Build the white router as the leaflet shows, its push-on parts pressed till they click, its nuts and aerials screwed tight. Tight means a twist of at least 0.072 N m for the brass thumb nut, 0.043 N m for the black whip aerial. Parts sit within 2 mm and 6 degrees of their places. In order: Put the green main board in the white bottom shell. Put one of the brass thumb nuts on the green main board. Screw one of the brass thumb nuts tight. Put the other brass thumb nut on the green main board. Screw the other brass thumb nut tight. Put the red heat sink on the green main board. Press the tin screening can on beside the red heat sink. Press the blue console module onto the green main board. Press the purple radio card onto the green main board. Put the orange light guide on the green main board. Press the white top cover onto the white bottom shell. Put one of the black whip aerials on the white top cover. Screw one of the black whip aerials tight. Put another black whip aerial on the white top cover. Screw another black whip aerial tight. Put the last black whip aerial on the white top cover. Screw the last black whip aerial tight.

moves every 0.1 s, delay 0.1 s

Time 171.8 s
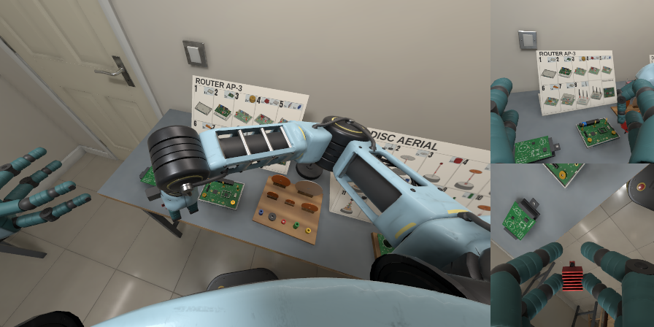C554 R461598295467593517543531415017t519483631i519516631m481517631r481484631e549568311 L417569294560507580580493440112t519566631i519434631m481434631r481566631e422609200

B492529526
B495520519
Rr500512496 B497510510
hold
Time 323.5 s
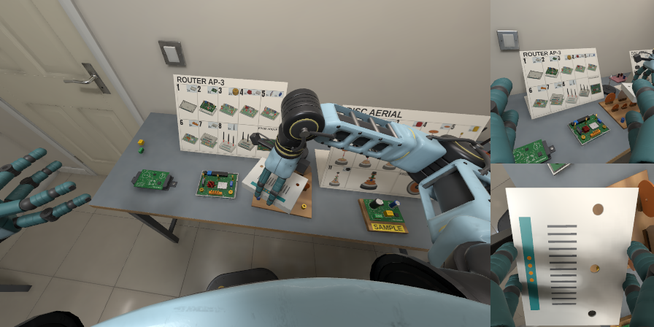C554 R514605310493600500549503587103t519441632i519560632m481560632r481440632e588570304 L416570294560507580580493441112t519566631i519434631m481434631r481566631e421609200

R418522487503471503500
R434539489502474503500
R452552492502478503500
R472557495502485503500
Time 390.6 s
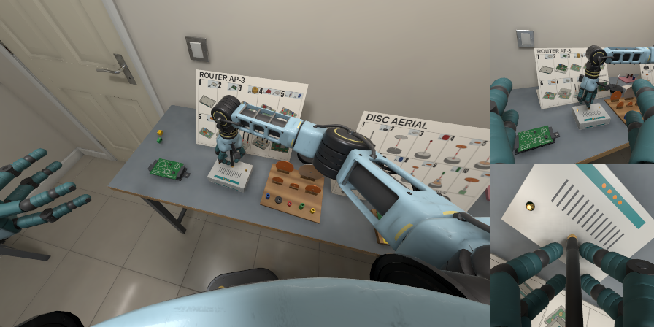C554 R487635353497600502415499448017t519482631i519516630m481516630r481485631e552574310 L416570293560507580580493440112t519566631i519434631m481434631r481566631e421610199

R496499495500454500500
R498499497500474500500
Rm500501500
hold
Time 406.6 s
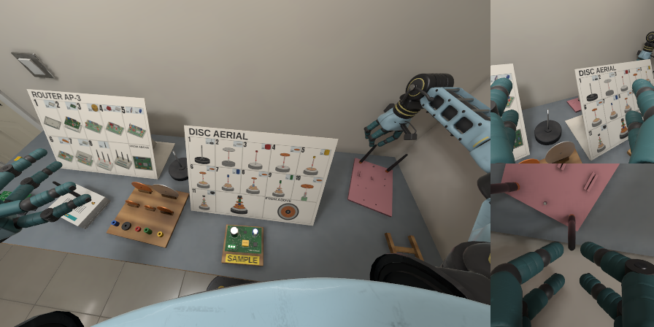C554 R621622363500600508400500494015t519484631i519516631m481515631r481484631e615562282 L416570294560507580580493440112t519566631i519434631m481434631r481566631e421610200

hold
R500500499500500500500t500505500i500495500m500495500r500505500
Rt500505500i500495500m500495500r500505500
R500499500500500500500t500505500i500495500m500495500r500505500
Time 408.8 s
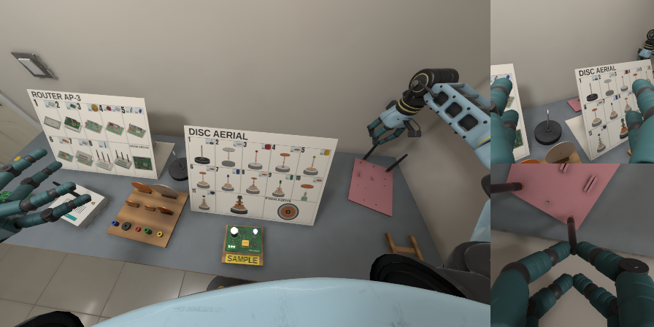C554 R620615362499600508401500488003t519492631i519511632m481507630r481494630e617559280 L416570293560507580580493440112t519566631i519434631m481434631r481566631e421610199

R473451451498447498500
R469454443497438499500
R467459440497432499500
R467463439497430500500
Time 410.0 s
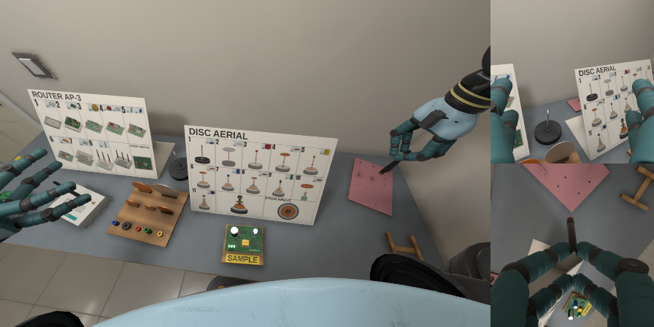C554 R593580314494600499539501408003t519492631i519511632m481507630r481494630e627544247 L416570294560507580580493440112t519566631i519434631m481434631r481566631e421610200

R491491483
hold
hold
hold
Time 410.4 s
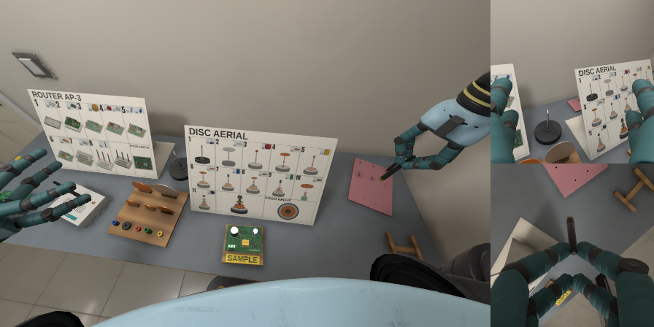C554 R590577308493600497551501414003t519492631i519511632m481507630r481494630e627544245 L416570294560507580580493440112t519566631i519434631m481434631r481566631e421610200

hold
hold
B500504500
B500511500
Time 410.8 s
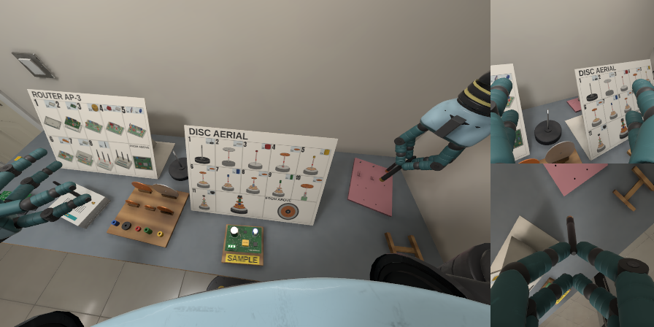C554 R590577308493600496551500414003t519492631i519511632m481507630r481494630e626544245 L416570294560507580580493440112t519566631i519434631m481434631r481566631e420610200

B500520500
B499528500
B499536500
B499543501
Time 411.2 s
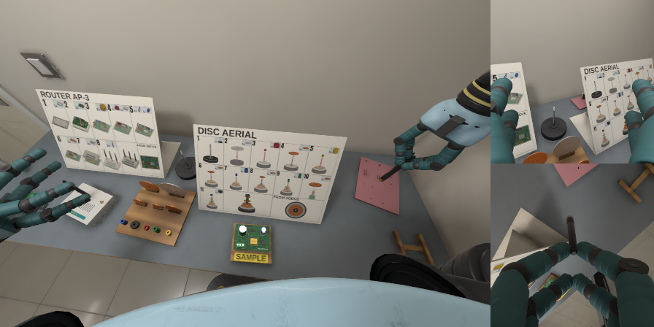C554 R589577308493600496551500414003t519492631i519511632m481507630r481494630e626544245 L415570294560507580580493440112t519566631i519434631m481434631r481566631e420610200

B500549501
B499555500
R499499500 B499561500
B499565501
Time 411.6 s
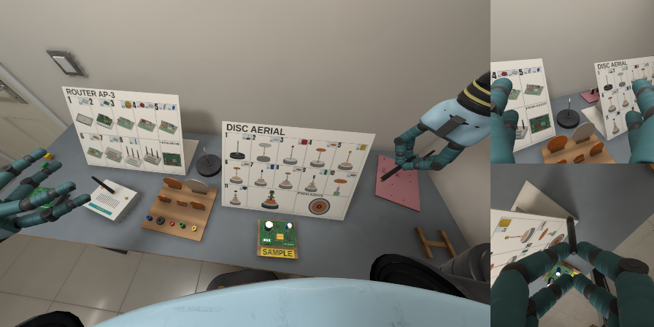C554 R589577308493600496551500414003t519492631i519511632m481507630r481494630e626544245 L416570294560507580580493440112t519566631i519434631m481434631r481566631e420610200

B499568501
B499571500
B499573500
B499573501
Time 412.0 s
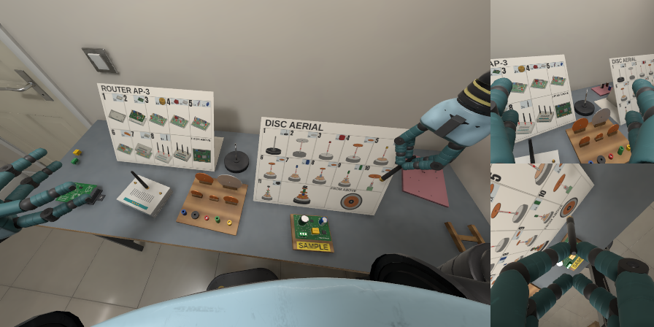C554 R590577308493600496551500414003t519492631i519511632m481507630r481494630e626544245 L416570294560507580580493440112t519566631i519434631m481434631r481566631e420610200

Rt500503499 B499572501
B499571500
B499569500
B499565501
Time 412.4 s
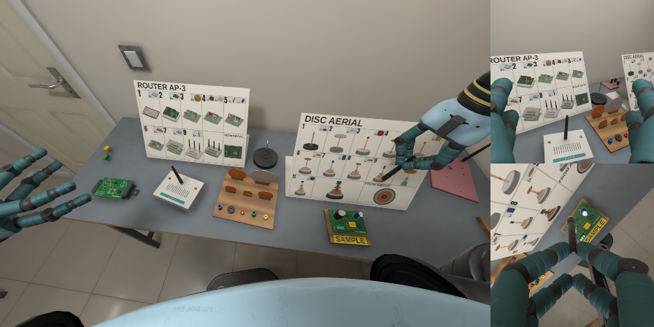C554 R590577308493600496551500414003t519491632i519511632m481507630r481494630e627544245 L416570294560507580580493440112t519566631i519434631m481434631r481566631e421610200

B499561501
B499556500
B499550500
B499543500
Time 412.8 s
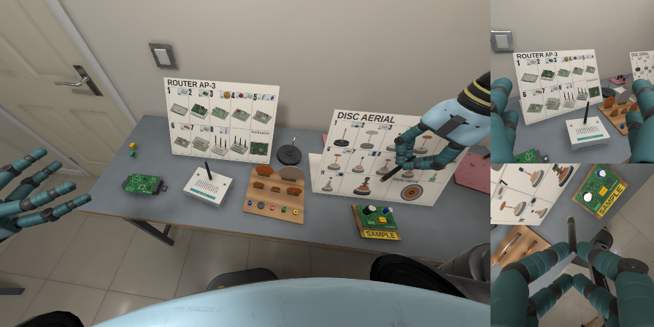C554 R590577308493600496551500414003t519491632i519511632m481507630r481494630e627544245 L416570294560507580580493440112t519566631i519434631m481434631r481566631e421610200

B499536501
B500529500
B500521500
B500513500
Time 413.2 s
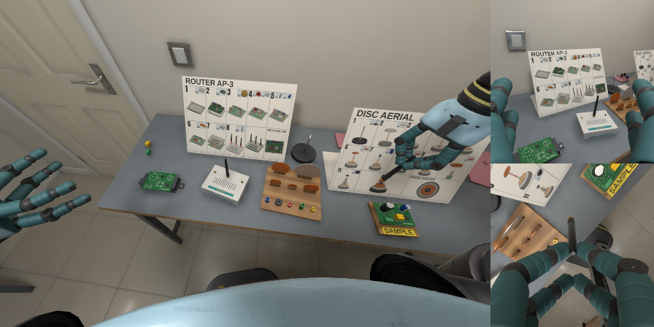C554 R590577308493600496551500414003t519491632i519511632m481507630r481494630e628544245 L416570294560507580580493440112t519566631i519434631m481434631r481566631e421610200

hold
hold
hold
hold
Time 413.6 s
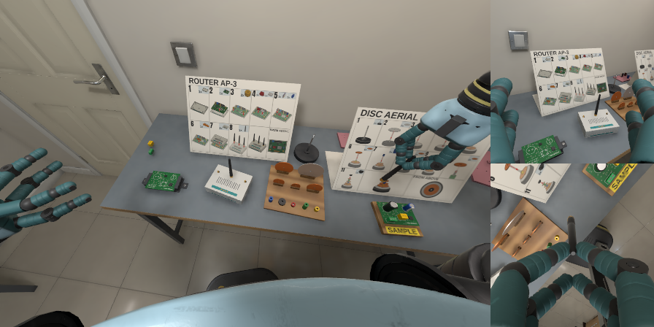C554 R590577308493600496551500414003t519491632i519511632m481507630r481494630e626544245 L416570294560507580580493440112t519566631i519434631m481434631r481566631e420610200

hold
hold
R488492503501494500500
R476486507501488500500
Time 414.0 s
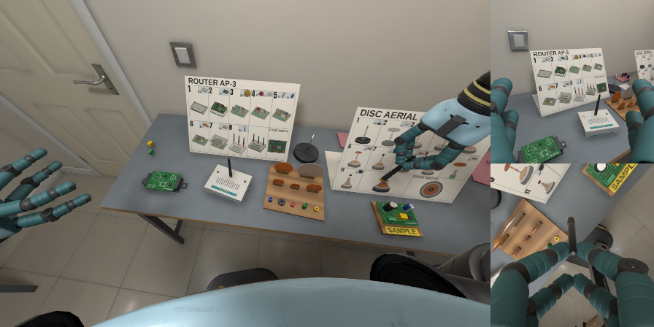C554 R589577308493600496552500414003t519491632i519511632m481507630r481494630e627544245 L416570294560507580580493440112t519566631i519434631m481434631r481566631e421610200

R456484514502477500500
R438487520503467500500
R426492524504457499500
R419496526504449500500e468518590
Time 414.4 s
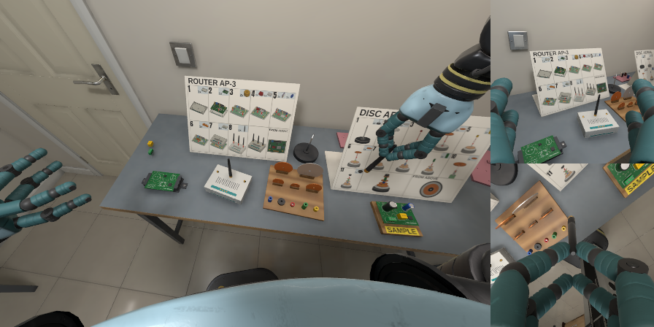C554 R574573314495600497575502434003t519491632i519511632m481507630r481494630e624549265 L416570294560507580580493440112t519566631i519434631m481434631r481566631e420610200

R417498526504443500500e459507584 Le501500500
R416499525504438500500e453491574 Le501501500
R416499524505435499500e450475563
R416499524505432499500e446465554
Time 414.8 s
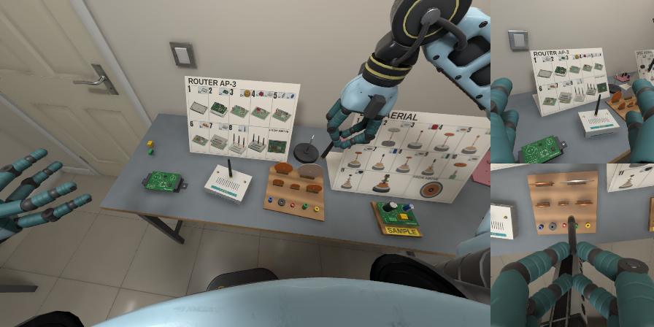C554 R548572322497600497600503491003t519491632i519511632m481507630r481494630e611549290 L416570294560507580580493441112t519566631i519434631m481434631r481566631e421610200

R417499525505430498500e442460546
R418499526504428498500e435467542
R419500526504428498500e430471536
R419500526503428498500e425477530
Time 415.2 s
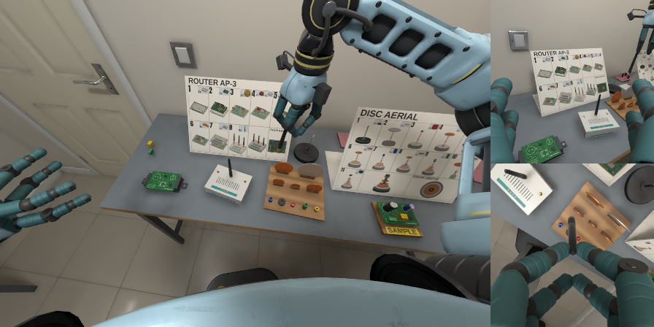C554 R523572331501600499579500562003t519491632i519511632m481507630r481494630e591538305 L416570294560507580580493441112t519566631i519434631m481434631r481566631e421610200

R419500526502429498500e421483524
R419502526502431497500
R420511526501434497500
R424523524501437497500
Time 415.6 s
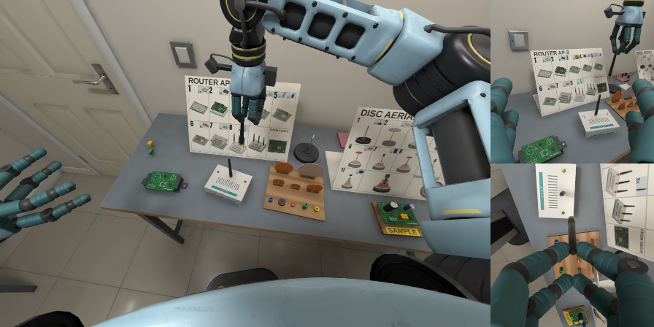C554 R498573339504600502516498599003t519491632i519511632m481507630r481494630e565533311 L416570293560507580580493441112t519566631i519434631m481434631r481566631e421610200

R436541521500441497500
R451557516500446498500
R470570510500454498500
R486575506500462499500
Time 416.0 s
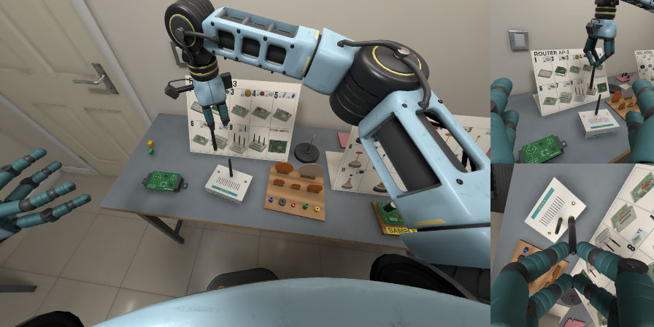C554 R480588345507600503458500591003t519491632i519511632m481507630r481494630e547540312 L416570293560507580580493440112t519566631i519434631m481434631r481566631e422610200

R496570503501475499500
R501560501501486500500
R502545500
R502531499
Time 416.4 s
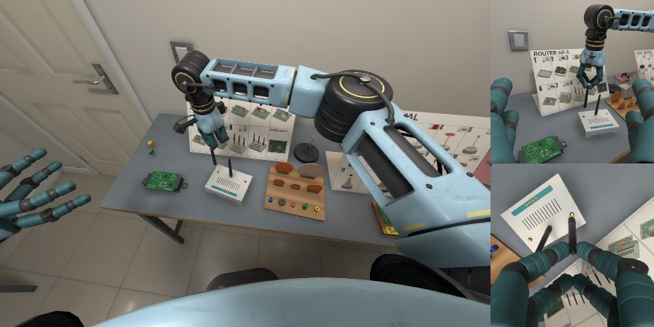C554 R478607345507600505439501579003t519491632i519511632m481507630r481494630e545549313 L416570293560507580580493440112t519566631i519434631m481434631r481566631e421610200

R502518500
hold
hold
hold
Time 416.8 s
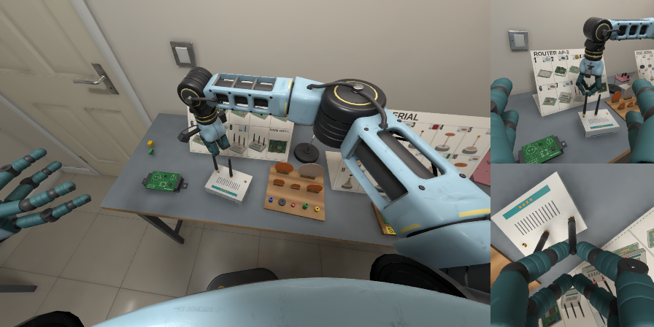C554 R478612346507600505439500579003t519491632i519511632m481507630r481494630e545551313 L416570293560507580580493440112t519566631i519434631m481434631r481566631e421610200

R501500499
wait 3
R502499499
R503500499
hold
hold
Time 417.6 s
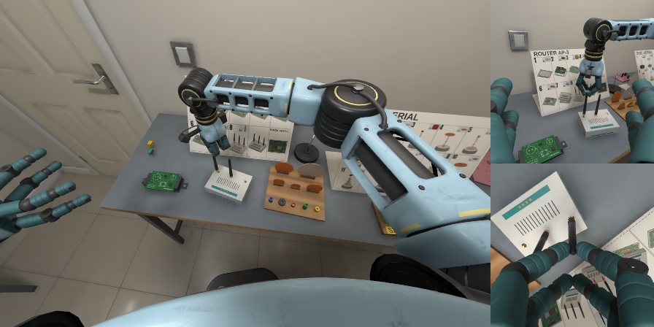C554 R479612346507600505439500579003t519491632i519511632m481507630r481494630e546551313 L416570293560507580580493440112t519566631i519434631m481434631r481566631e421610200

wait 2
R502501500500500501500
R503502500
R503504500
R503505500
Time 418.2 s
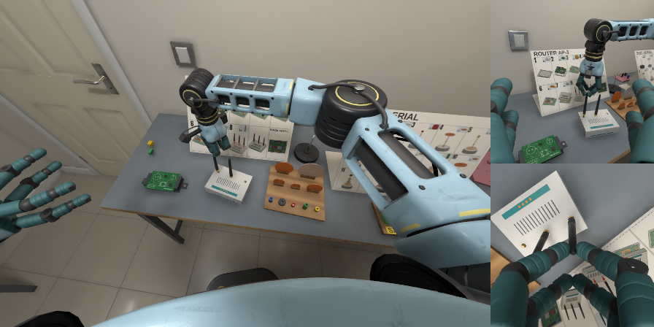C554 R479613346506600505439500579003t519491632i519511632m481507630r481494630e546552313 L416570293560507580580493440112t519566631i519434631m481434631r481566631e421610200

R502505500
R501505499500504500500
R502504496500522500500
R504502493500544500500
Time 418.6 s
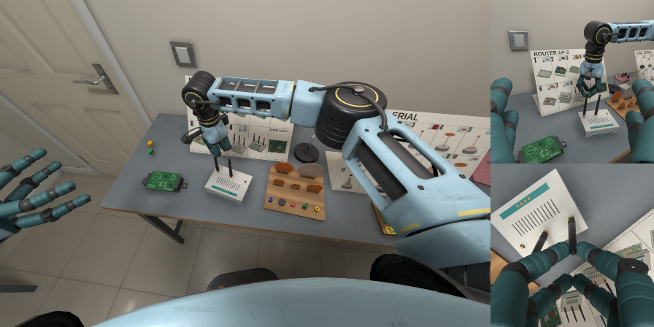C554 R479615346506600505440500580003t519491632i519511632m481507630r481494630e546553313 L416570293560507580580493440112t519566631i519434631m481434631r481566631e421610200

R504500490501562500500
R504500489501571500500
R501500488500574500500
R499500488500576500500
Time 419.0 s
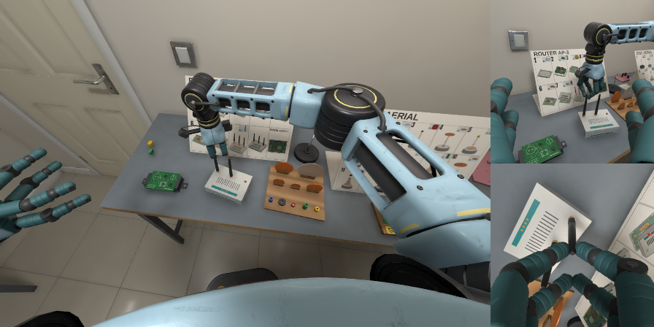C554 R480615343508600501498499600003t518491632i519510632m481507630r481494630e546553313 L416570293560507580580493440112t519566631i519434631m481434631r481566631e421610200

R497500489500576500500
R495500490500576500500
R493500492500576500500
R492500493500576500500
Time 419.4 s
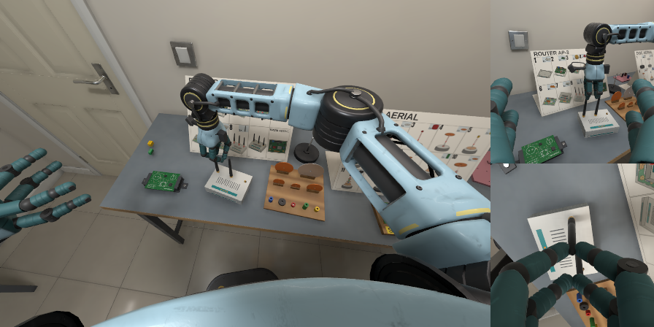C554 R479615340506600495571499570003t518491632i519510632m481507630r481494630e546554313 L416570293560507580580493440112t519566631i519434631m481434631r481566631e421610200

R491500495500576500500
R491500497500576500500
R490500500500576500500
R491500502500576500500
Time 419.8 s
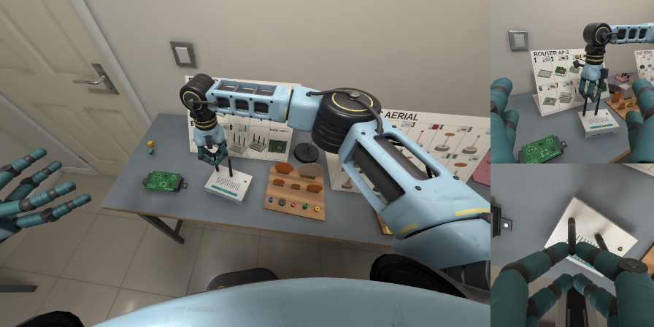C554 R475615339501600492600499497003t518491632i519510632m481507630r481494630e546555313 L416570293560507580580493440112t519566631i519434631m481434631r481566631e421610200

R491500504500576500500
R492500506500576500500
R494500508500576500500
R496500509500576500500
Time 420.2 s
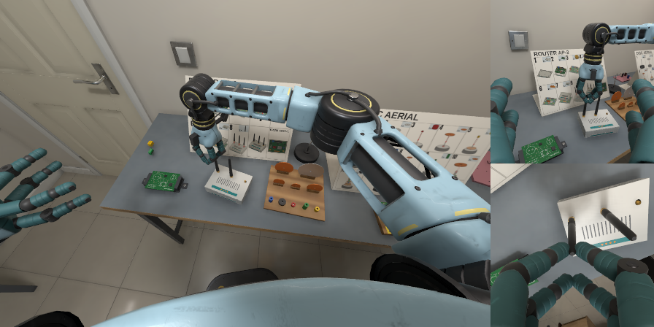C554 R472615340495600494567499425003t518491632i519510632m481507630r481494630e545555313 L416570293560507580580493440112t519566631i519434631m481434631r481566631e421610200

R498500510500576500500
R500500511500575500500
R503500510500575501500
R505500510501575501500
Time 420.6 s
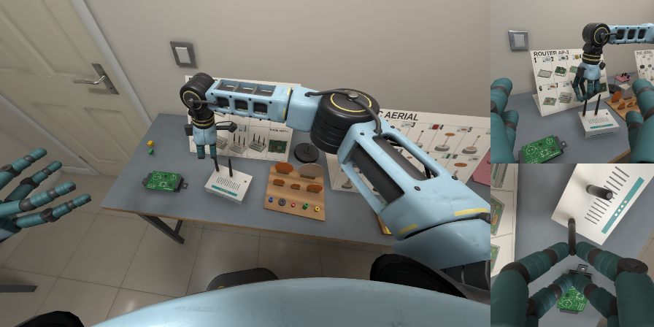C554 R471615344493600499492499400003t518491632i519510632m481507630r481494630e545555313 L416570293560507580580493440112t519566631i519434631m481434631r481566631e422610200

R507500509501576500500
R509500508500576500500
R510500506500576500500
R511500505500572500500
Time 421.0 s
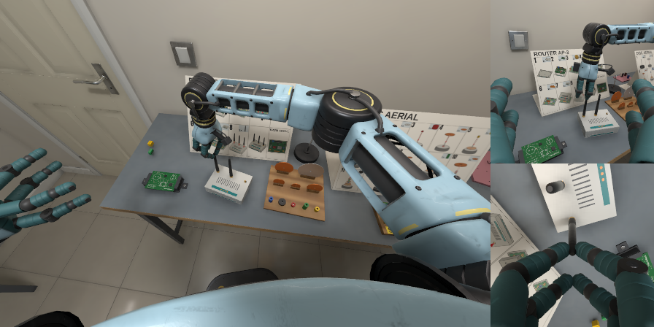C554 R473615347495600505422499437003t518491632i519510632m481507630r481494630e546554313 L416570293560507580580493440112t519566631i519434631m481434631r481566631e422610200

R509500502500553500500
R506500501500532500500
hold
hold
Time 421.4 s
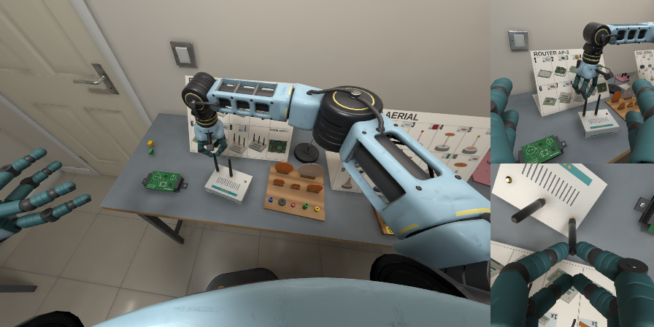C554 R475615348499600507401500487003t518491632i519510632m481507630r481494630e546554313 L416570293560507580580493440112t519566631i519434631m481434631r481566631e421610200

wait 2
Ri499495498r500502499
Rt500501500i500498500m500499500r500501500
Rt500499500i500501500m500501500r500499500
Rt500496500i500503500m500504500r500497500
Rt500495500i500505500m500506500r500495500
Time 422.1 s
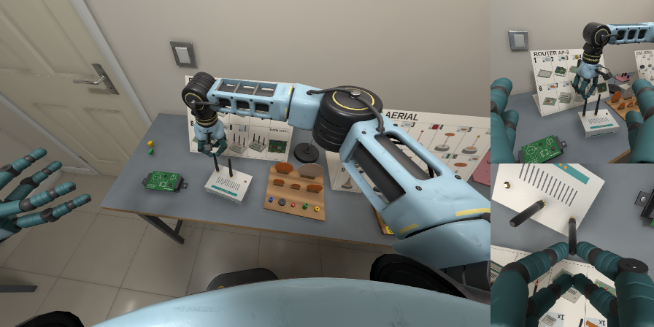C554 R475615348499600507401500489005t518490632i519511632m481508631r481493631e546554313 L416570293560507580580493440112t519566631i519434631m481434631r481566631e421610200

Rt500495499i500505499r500494500
Rt500497499i500502499m500504500
Rt500499499r500496500
R501499499501496500500
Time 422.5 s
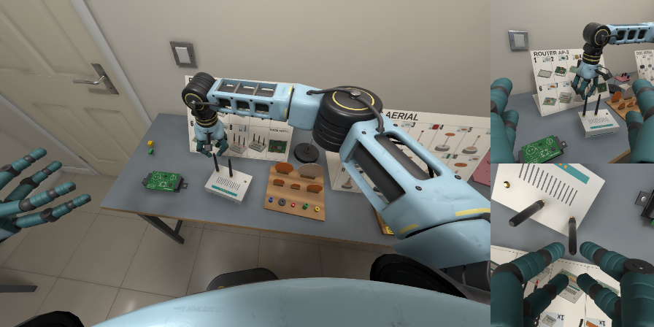C554 R475615348499600507401500489014t518485631i519515631m481513631r481487631e546554313 L416570293560507580580493440112t519566631i519434631m481434631r481566631e421610200

R498498498501477500500t500501500
R494498496501454500500
R492498494500436500500
R492499492500426500500
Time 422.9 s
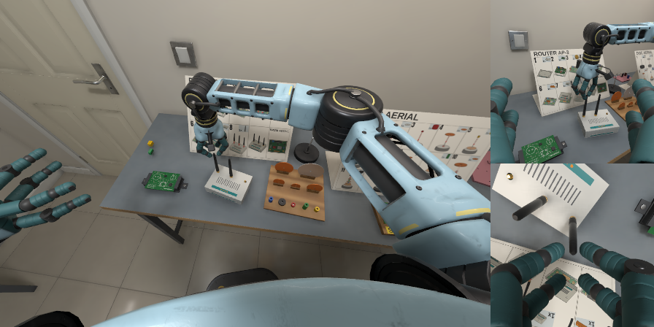C554 R474615347497600507407500463013t518485631i519515631m481514631r481485631e546554313 L416570293560507580580493440112t519566631i519434631m481434631r481566631e421610200

R493499491500423500500
R495499490500422500500
R497499489500422500500
R499499488500422500500
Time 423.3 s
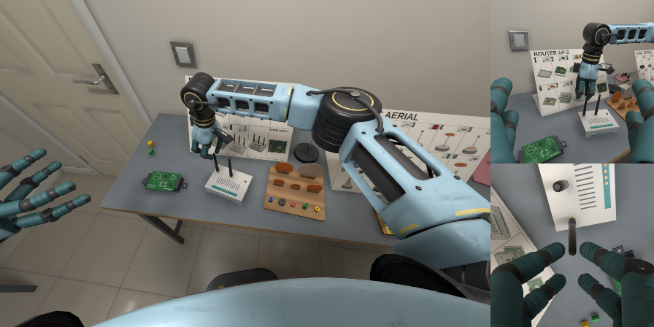C554 R471615345493600503463500407013t518486631i519515631m481514631r481485631e545555313 L416570293560507580580493440112t519566631i519434631m481434631r481566631e421610200

R502500487500422501500
R504500488500421501500
R507500489500421501500
R509499490500421500500
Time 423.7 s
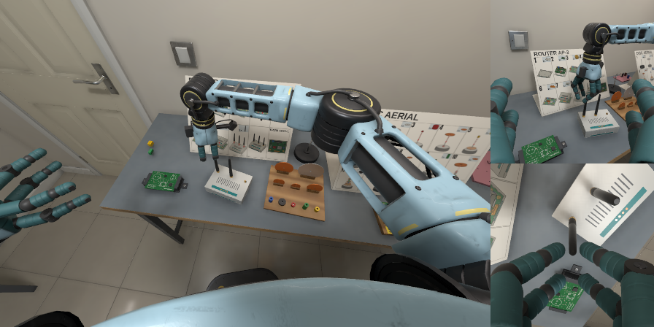C554 R471615341493600496544500410013t518486631i519515631m481514631r481485631e546555313 L416570293560507580580493440112t519566631i519434631m481434631r481566631e421610200

R510499492500422500500
R511499494500422500500
R512499496500422500500
R513500498500422500500
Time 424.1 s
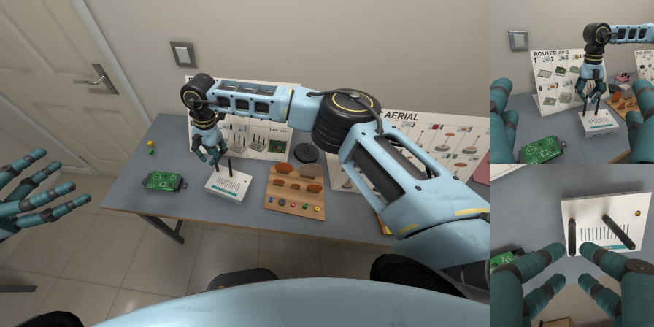C554 R474615339498600492596500473013t518486631i519515631m481514631r481485631e546555313 L416570293560507580580493440112t519566631i519434631m481434631r481566631e421610200

R513500501500422500500
R512500503500422500500
R511499505500421500500
R509499507500421500500
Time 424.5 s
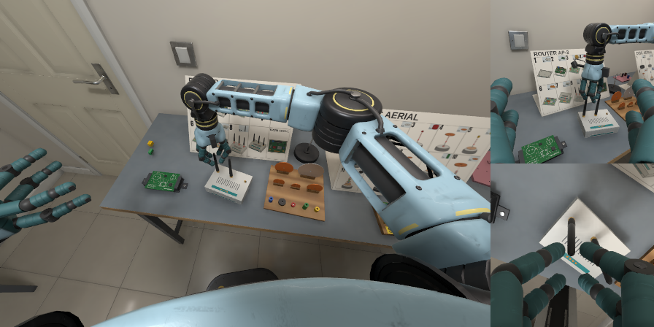C554 R478615339504600493585500553013t518486631i519515631m481514631r481485631e546555313 L416570293560507580580493440112t519566631i519434631m481434631r481566631e421610200

R507499509500421500500
R505499510500422500500
R503499511500422500500
R501499511500422500500
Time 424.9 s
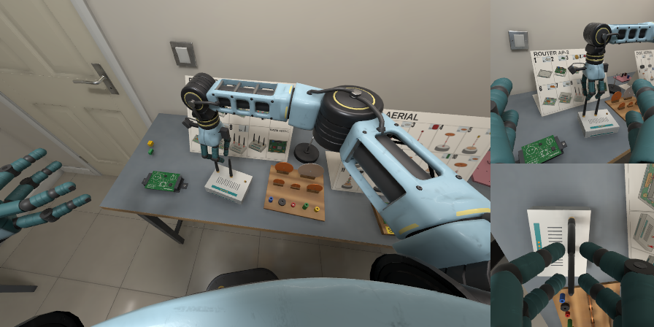C554 R480615342508600499517500599013t518486631i519515631m481514631r481485631e546554313 L416570293560507580580493440112t519566631i519434631m481434631r481566631e421610200

R498500510500422500500
R496500508500425500500
R497499506500444500500
R499499503t500504500i500495500m500496500r500504500
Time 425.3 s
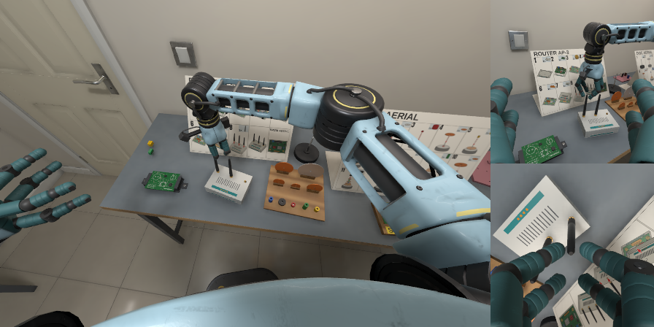C554 R479615346506600504440500580013t518486631i519515631m481514631r481485631e546553313 L416570293560507580580493440112t519566631i519434631m481434631r481566631e421610200

hold
Rt500504500
Rt500505500i500495500m500496500r500504500
Rt501500500i500495500r500504500
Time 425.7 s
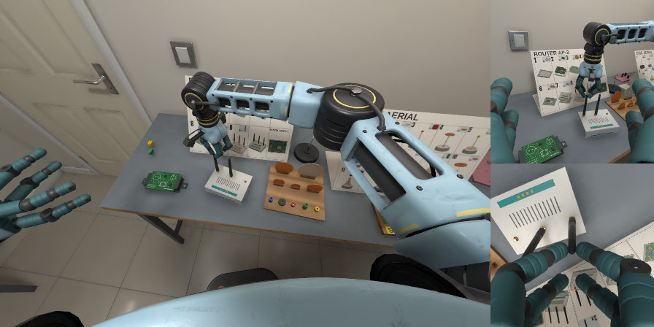C554 R479615347505600506426500567006t518489631i519511631m481510631r481489631e546553313 L416570293560507580580493440112t519566631i519434631m481434631r481566631e421610200

Rt500499500i500500499m500496501
Ri500501500m500496501r500504501
Rm500496500r500504500
Rt500503499i500495499m500498499r500502499
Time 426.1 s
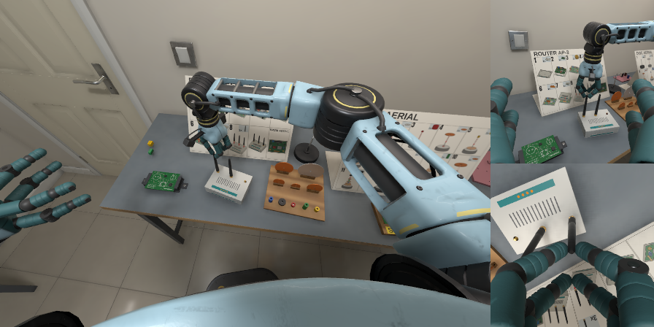C554 R479615347505600506426500567006t518489631i519511631m481507632r481493632e546553313 L416570293560507580580493440112t519566631i519434631m481434631r481566631e421610200

Rt500505498i500492497m500496497r500504497
R501499499501504500500
R503499496500523500500t500504499i500494498m500496498r500504498
R505499493500546500500
R506499490500564500500
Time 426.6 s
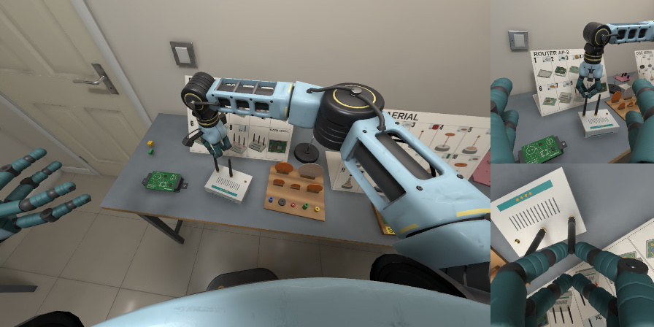C554 R479615346506600505439500579003t518490631i519509631m481506631r481493630e546553313 L416570293560507580580493440112t519566631i519434631m481434631r481566631e421610200

R505500489500573500500
R503500488500576500500
R500500488500578500500
R498500488500578500500
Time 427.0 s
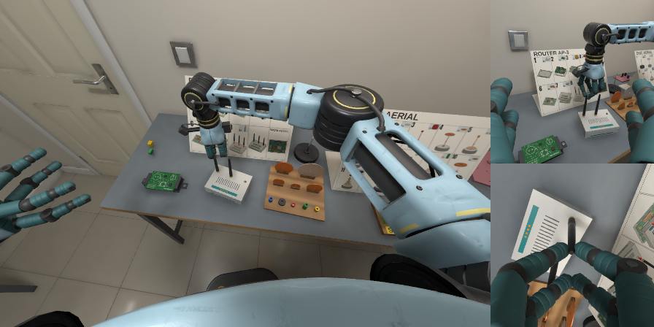C554 R480615343508600499513500599003t518490631i519509631m481506631r481493630e546554313 L416570293560507580580493440112t519566631i519434631m481434631r481566631e421610200

R496500489500579500500
R494499490500579500500
R492499492500579500500
R491500494500578500500
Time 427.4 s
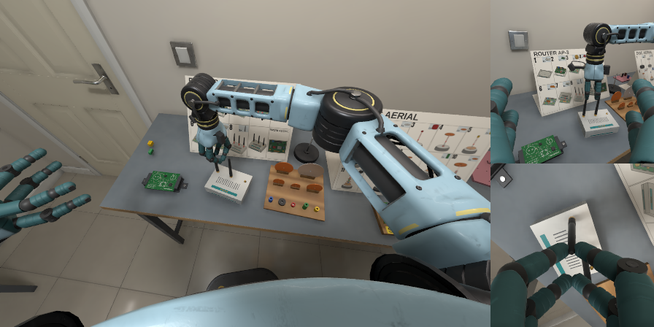C554 R478615340504600493583500556003t518490631i519509631m481506631r481493630e546555313 L416570293560507580580493440112t519566631i519434631m481434631r481566631e421610200

R490500496500578500500
R490500498500578500500
R490500501500579500500
R491500504500579500500
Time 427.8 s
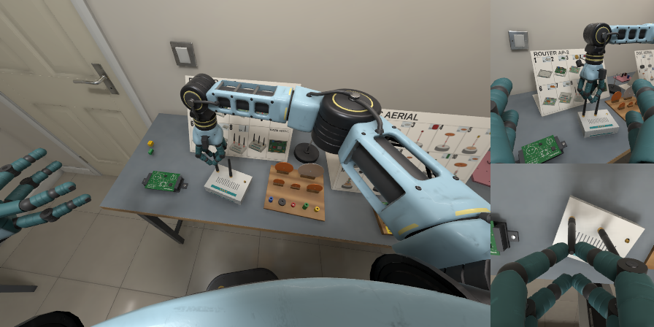C554 R474615339498600492597500476003t518490631i519509631m481506631r481493630e546556313 L416570293560507580580493440112t519566631i519434631m481434631r481566631e421610200

R492499506500579500500
R494499507500578500500
R495500509500578500500
R497500510500578501500
